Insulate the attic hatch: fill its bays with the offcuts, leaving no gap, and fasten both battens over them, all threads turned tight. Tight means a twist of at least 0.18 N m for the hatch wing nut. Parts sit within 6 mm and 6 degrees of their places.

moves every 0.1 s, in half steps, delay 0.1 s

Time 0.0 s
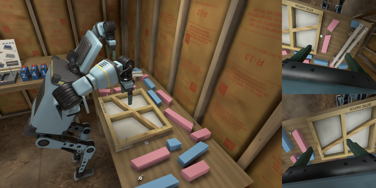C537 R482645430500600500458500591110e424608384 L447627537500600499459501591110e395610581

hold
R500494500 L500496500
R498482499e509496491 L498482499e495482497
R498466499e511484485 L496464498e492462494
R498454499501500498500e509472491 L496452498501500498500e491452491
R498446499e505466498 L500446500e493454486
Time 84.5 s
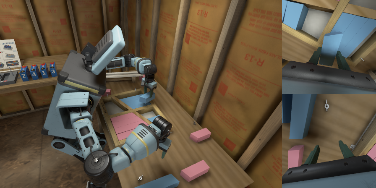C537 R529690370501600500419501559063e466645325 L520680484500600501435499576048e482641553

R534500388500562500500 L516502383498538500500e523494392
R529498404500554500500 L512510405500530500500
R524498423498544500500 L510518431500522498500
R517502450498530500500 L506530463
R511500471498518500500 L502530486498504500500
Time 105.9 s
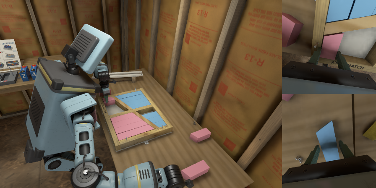C537 R536705322501600501542501409057e458645314 L437700494500600500540500408051e401651562

hold
R500498500
R500488500 L500492500
R500474500 L500482500
R500450500 L500468500
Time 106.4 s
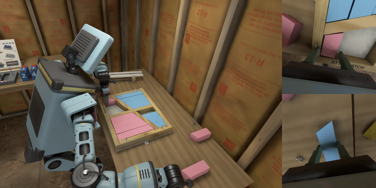C537 R536704322501600501542501409049e458645314 L437699494500600500540500408064e401650562

R500430500 L500460500
R500422500e502494501 L500464500
R500424500e506496502 L500476500
R500442500e506496502 L500488500
R499466502
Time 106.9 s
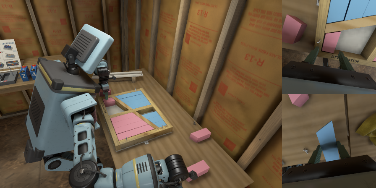C537 R535686322501600501542500409049e458643314 L437691494500600500539500408064e402645562

R500486500
R500496500
hold
hold
R498500512500492500500 L500500503500494500500
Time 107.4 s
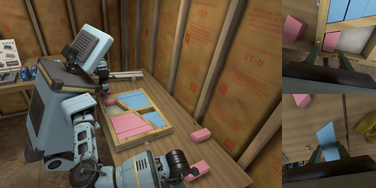C537 R535681322501600501542500409049e459642314 L437691494500600500540500408064e402645562

R497500526500482500500e500490500 L499500507500486500500
R496498550500468500500e497480500 L497500513500474500500
R491498575500454500500e502488501 L493502518500460500500
R487500602500438500500e510502503 L493500525500448500500
R488500621502428501500e521504506 L492500529500438500500
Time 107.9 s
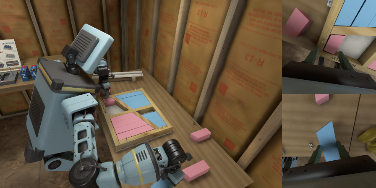C537 R534681332501600500562500421049e459640314 L437691496500600500557500417064e399645564

R484500628502422501500e534504512 L491500531500434500500e467492519
R485500631500418500500e546506516 L489500532500434500500e465492518
R483500633500418500500e557508522 L492500532500432500500e468496515
R483500633502418501500e566506530 L492502532500432500500e469500513
R483500633502418501500e574506539 L492502532500432500500e469496513
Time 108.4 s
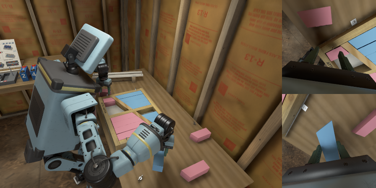C537 R528681370501600500600499491049e470641318 L434691505500600500596500471064e391644568

R483500633502420501500 L491500531500432500500
R483500633502420501500 L489498532500432500500
R483500633500418500500 L491498534500432500500
R483500633500418500500 L492500532500432500500
R483500633502420501500e583504592 L491502531500432500500
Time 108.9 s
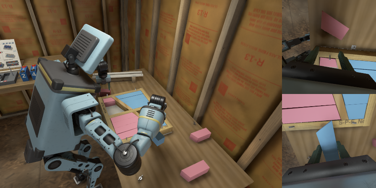C537 R523681406501600500577499564049e492643333 L432691514500600500594500535064e381643572

R485500631502420501500e573498597 L491500531500432500500
R485498631501420498500e568500611 L489500532500432500500
R482500631501418498500e558502616 L491500534500432500500
R482500631502420501500e548500623 L492500532502432501500
R484500626502424501500 L492500532502432501500
